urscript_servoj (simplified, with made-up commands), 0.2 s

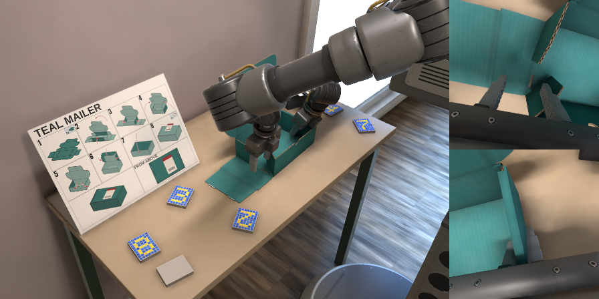R joints 49 15 -97 84 -45 -58 139, 472 -80 18, 42 -1 -91, -2 -100 0, 10. L joints 56 27 -95 92 -62 -34 147, 442 163 52, 10 -7 -99, -1 -100 7, 58. Torso joints 925. Camera -104 973 875, 50 -60 -62, -76 -65 0
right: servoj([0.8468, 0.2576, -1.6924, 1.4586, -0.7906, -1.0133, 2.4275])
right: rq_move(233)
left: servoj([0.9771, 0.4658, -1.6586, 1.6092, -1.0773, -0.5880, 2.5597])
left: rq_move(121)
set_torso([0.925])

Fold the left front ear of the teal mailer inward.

right: servoj([0.8491, 0.2519, -1.7369, 1.4512, -0.7275, -1.0329, 2.4009])
right: rq_move(254)
left: servoj([0.9706, 0.4142, -1.6743, 1.6327, -1.1042, -0.6249, 2.6403])
left: rq_move(120)
set_torso([0.924])
